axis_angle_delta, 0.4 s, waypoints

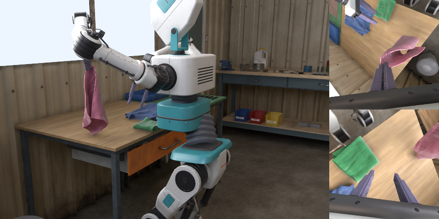R 395 -83 941, 22 26 -94, 67 66 34, 61. L 475 189 1163, 32 -43 -85, -49 69 -53, 3. Base. Camera -670 1351 1303, 51 -83 -22, -85 -52 0

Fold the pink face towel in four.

right position: 0.0 0.0 0.0
left position: -4.1 -0.4 3.6; rotation: 0.74 0.67 -0.10 3.8; gripper: 0.5
base: 0.0 0.0 0.0
